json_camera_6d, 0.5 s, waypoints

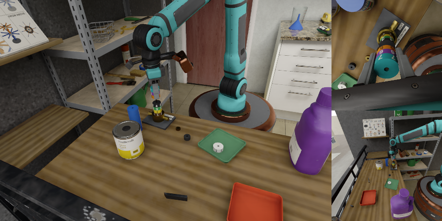R -42 -69 815, 9 82 57, -22 -54 81, 34. Camera 542, -9 -82 -57
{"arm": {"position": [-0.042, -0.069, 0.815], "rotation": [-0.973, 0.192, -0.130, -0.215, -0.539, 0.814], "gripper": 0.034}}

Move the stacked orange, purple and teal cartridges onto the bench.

{"arm": {"position": [-0.044, -0.116, 0.776], "rotation": [-0.973, 0.192, -0.130, -0.215, -0.539, 0.814], "gripper": 0.024}}
